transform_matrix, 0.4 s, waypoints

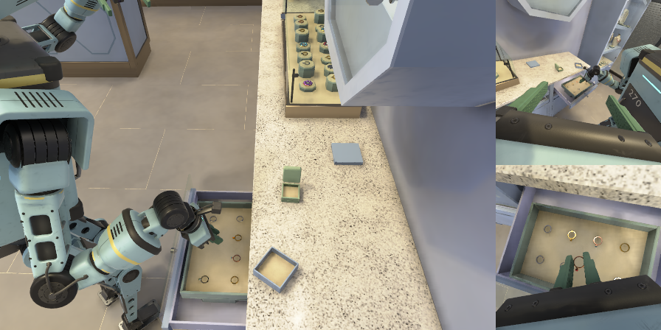R 283 -453 839, 45 -15 -88, -32 -95 0, 19. L 448 110 1278, -13 -93 -33, -99 12 4, 110. Camera 11 -922 1688, 45 52 -72, 74 -67 -3
right matrix: 0.836 -0.321 0.446 0.283 -0.284 -0.947 -0.149 -0.453 0.470 -0.003 -0.882 0.839; gripper: 0.019
left matrix: -0.007 -0.992 -0.129 0.448 -0.333 0.124 -0.935 0.110 0.943 0.036 -0.331 1.278; gripper: 0.110

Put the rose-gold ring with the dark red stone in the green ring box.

right matrix: 0.709 -0.596 0.376 0.394 -0.528 -0.803 -0.277 -0.468 0.467 -0.002 -0.884 0.951; gripper: 0.014
